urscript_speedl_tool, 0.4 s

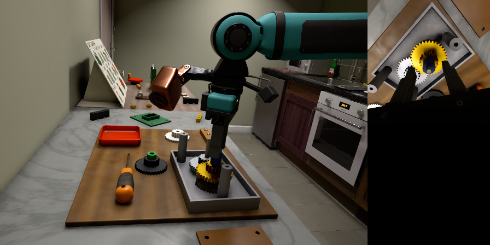R 93 220 506, 0 100 0, -34 0 -94, 47. Camera 334, 3 32 95, 100 -9 0

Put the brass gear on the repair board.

speedl(in_tool([0.000, 0.000, 0.070, 0.00, 0.00, 0.00]), a=5)
rq_move(146)
